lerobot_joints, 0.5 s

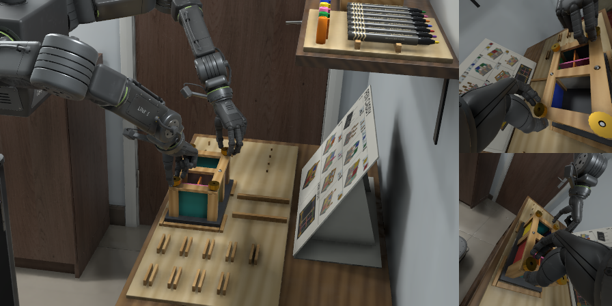R joints 112 39 -138 115 105 -17 -16, 443 -86 122, 0 -1 -100, 27 96 -1, 31, tips 12 17 104, 20 61 105, 5 62 105, -8 34 53, -18 33 48. L joints 101 39 -123 103 73 -28 30, 534 93 121, -1 0 -100, -70 72 1, 32, tips 13 -17 105, 20 -61 105, 6 -62 106, -8 -34 55, -18 -32 49. Torso joints 790. Base. Camera 726 -1442 868, -11 89 -44, 99 14 4
{"right_j1.pos": 112.4, "right_j2.pos": 38.7, "right_j3.pos": -138.0, "right_j4.pos": 115.1, "right_j5.pos": 104.9, "right_j6.pos": -16.9, "right_j7.pos": -16.5, "right_grip.pos": 39, "right_thumb_x.pos": 12.0, "right_thumb_y.pos": 17.3, "right_thumb_z.pos": 104.4, "right_index_x.pos": 20.0, "right_index_y.pos": 60.9, "right_index_z.pos": 105.3, "right_middle_x.pos": 5.3, "right_middle_y.pos": 61.7, "right_middle_z.pos": 105.1, "right_ring_x.pos": -8.2, "right_ring_y.pos": 33.6, "right_ring_z.pos": 53.3, "right_little_x.pos": -18.3, "right_little_y.pos": 33.1, "right_little_z.pos": 47.8, "left_j1.pos": 101.1, "left_j2.pos": 38.6, "left_j3.pos": -123.3, "left_j4.pos": 103.1, "left_j5.pos": 73.4, "left_j6.pos": -28.2, "left_j7.pos": 30.1, "left_grip.pos": 39, "left_thumb_x.pos": 13.0, "left_thumb_y.pos": -17.2, "left_thumb_z.pos": 104.8, "left_index_x.pos": 20.0, "left_index_y.pos": -61.1, "left_index_z.pos": 105.3, "left_middle_x.pos": 5.7, "left_middle_y.pos": -61.9, "left_middle_z.pos": 105.6, "left_ring_x.pos": -8.3, "left_ring_y.pos": -34.0, "left_ring_z.pos": 54.9, "left_little_x.pos": -18.0, "left_little_y.pos": -32.5, "left_little_z.pos": 49.4, "t1.pos": 789.8, "forward.pos": 0.0, "left.pos": 0.0, "turn_left.pos": 0.0}

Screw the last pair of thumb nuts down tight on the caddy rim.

{"right_j1.pos": 92.1, "right_j2.pos": 34.4, "right_j3.pos": -111.2, "right_j4.pos": 91.5, "right_j5.pos": 130.7, "right_j6.pos": -65.7, "right_j7.pos": -90.9, "right_grip.pos": 32, "right_thumb_x.pos": 12.1, "right_thumb_y.pos": 21.3, "right_thumb_z.pos": 104.4, "right_index_x.pos": 20.0, "right_index_y.pos": 56.9, "right_index_z.pos": 105.3, "right_middle_x.pos": 5.4, "right_middle_y.pos": 57.7, "right_middle_z.pos": 105.1, "right_ring_x.pos": -8.2, "right_ring_y.pos": 33.6, "right_ring_z.pos": 55.3, "right_little_x.pos": -17.4, "right_little_y.pos": 33.1, "right_little_z.pos": 49.7, "left_j1.pos": 93.6, "left_j2.pos": 31.7, "left_j3.pos": -113.1, "left_j4.pos": 108.6, "left_j5.pos": 46.7, "left_j6.pos": -70.2, "left_j7.pos": 99.5, "left_grip.pos": 31, "left_thumb_x.pos": 13.0, "left_thumb_y.pos": -22.2, "left_thumb_z.pos": 104.8, "left_index_x.pos": 20.0, "left_index_y.pos": -57.1, "left_index_z.pos": 105.3, "left_middle_x.pos": 5.7, "left_middle_y.pos": -56.8, "left_middle_z.pos": 105.6, "left_ring_x.pos": -8.4, "left_ring_y.pos": -34.1, "left_ring_z.pos": 55.2, "left_little_x.pos": -17.8, "left_little_y.pos": -32.5, "left_little_z.pos": 49.9, "t1.pos": 789.1, "forward.pos": 0.0, "left.pos": -0.1, "turn_left.pos": 0.0}
